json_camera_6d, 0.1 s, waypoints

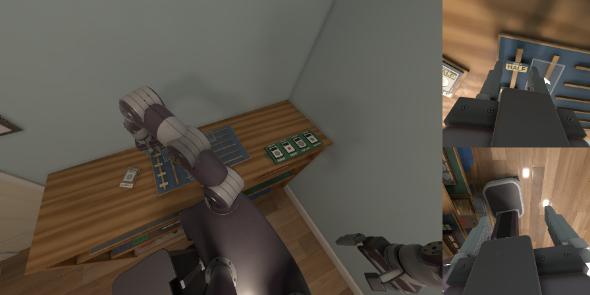R 401 328 434, 0 55 83, 52 71 -47, 94. L -362 26 807, 0 55 83, 91 -34 22, 46. Base. Head 59 56. Camera 735, 0 -55 -83
{"right": {"position": [0.401, 0.328, 0.434], "rotation": [0.854, -0.432, 0.289, 0.520, 0.711, -0.473], "gripper": 0.094}, "left": {"position": [-0.362, 0.026, 0.807], "rotation": [-0.410, -0.759, 0.506, 0.912, -0.343, 0.224], "gripper": 0.046}, "base": [0.000, 0.000, 0.000], "head": [1.024, 0.983]}

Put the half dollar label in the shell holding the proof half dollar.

{"right": {"position": [0.401, 0.327, 0.434], "rotation": [0.854, -0.432, 0.289, 0.519, 0.712, -0.472], "gripper": 0.094}, "left": {"position": [-0.363, 0.034, 0.821], "rotation": [-0.404, -0.762, 0.507, 0.915, -0.338, 0.221], "gripper": 0.046}, "base": [0.000, 0.000, 0.000], "head": [1.023, 0.983]}
